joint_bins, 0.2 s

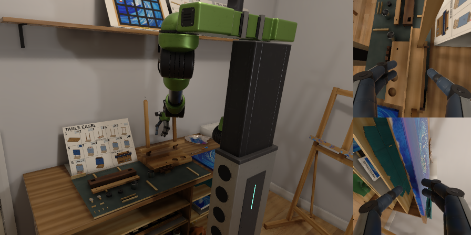R joints 101 -21 82 34 -61 -97, 222 -466 9, 88 -33 -34, 32 -13 94, 38, tips 0 -28 145, 12 27 146, -12 27 146. L joints -38 43 45 146 78 32, 601 -73 203, -19 41 -89, 98 1 -21, 62, tips 0 40 146, 12 -39 147, -12 -39 147. Torso joints 731. Base. Camera -619 762 773, 75 -59 -29, -61 -79 6

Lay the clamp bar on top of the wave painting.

128 132 117 131 134 123 78 128 128 128 128 128 128 128 128 128 128 128 127 128 127 129 126 128 128 128 128 128 128 128 128 128 138 128 128 128
